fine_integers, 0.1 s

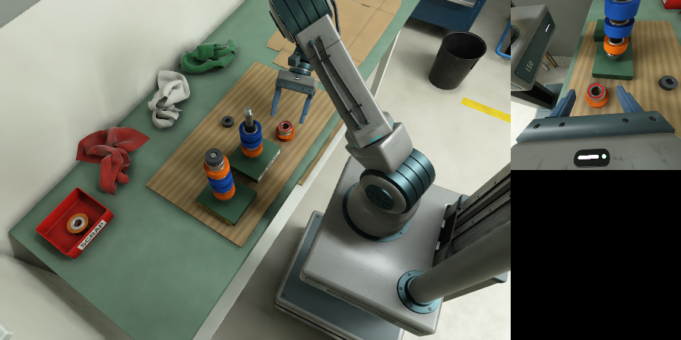R 376 -177 898, -5 77 -63, 100 7 0, 77. Base. Camera 142 404 1693, 26 -42 -87, -89 -44 -6
37552,-17738,89779,-16262,-17414,-7682,7720,0,0,0

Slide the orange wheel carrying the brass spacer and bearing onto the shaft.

37562,-16934,87471,-16278,-17419,-7680,7720,4,0,1
